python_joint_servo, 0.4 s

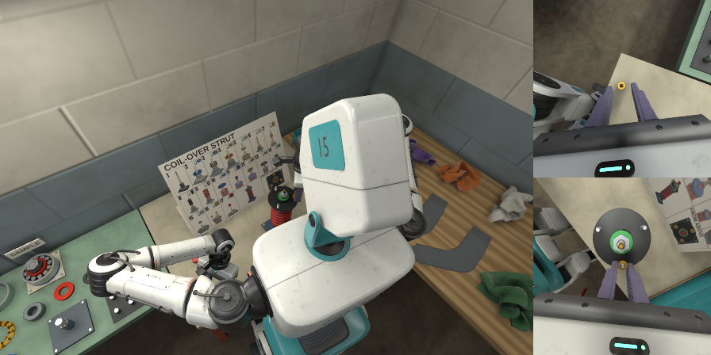R joints 103 36 -89 122 -77 92 27, 343 -111 1024, 0 -1 -100, 86 -51 0, 19. L joints 84 54 -119 138 -103 91 -143, 193 285 841, -27 33 -90, 77 64 0, 38. Torso joints 388. Base. Camera -102 238 1856, 54 -27 -80, -42 -91 2
right.servo_j([1.798, 0.628, -1.562, 2.130, -1.335, 1.602, 0.475])
right.gripper.move(0.019)
left.servo_j([1.469, 0.940, -2.079, 2.406, -1.794, 1.583, -2.493])
left.gripper.move(0.038)
torso.move(0.388)
base.move(0.000, 0.000, 0.000)

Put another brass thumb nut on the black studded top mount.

right.servo_j([1.855, 0.611, -1.625, 2.132, -1.310, 1.543, 1.389])
right.gripper.move(0.009)
left.servo_j([1.467, 0.940, -2.081, 2.403, -1.797, 1.580, -2.495])
torso.move(0.389)
